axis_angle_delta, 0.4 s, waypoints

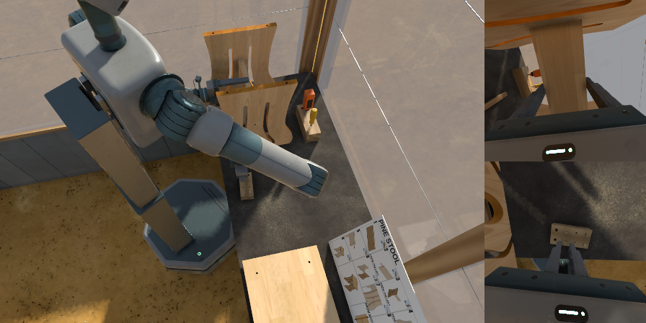R 265 -212 796, 0 0 -100, -60 -80 0, 20. L 490 9 1028, 87 -49 -4, 1 -7 100, 100. Base. Camera -110 -730 2099, 29 39 -88, 75 -66 -5

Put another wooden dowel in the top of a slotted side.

right position: -0.1 0.1 -1.3
left position: 0.0 -0.2 1.3; rotation: -0.60 -0.80 -0.08 3.7; gripper: 9.0
base: 0.0 0.0 0.0
